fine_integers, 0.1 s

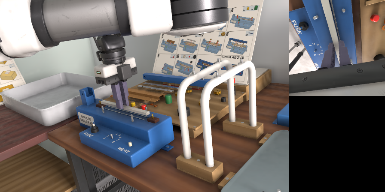R 608 39 67, 0 0 -100, 99 -12 0, 11. Base. Camera 113 -474 328, 71 62 -33, 60 -78 -15
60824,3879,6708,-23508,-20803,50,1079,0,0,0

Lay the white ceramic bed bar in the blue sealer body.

60824,3879,6408,-23501,-20807,51,634,-3,-10,-1
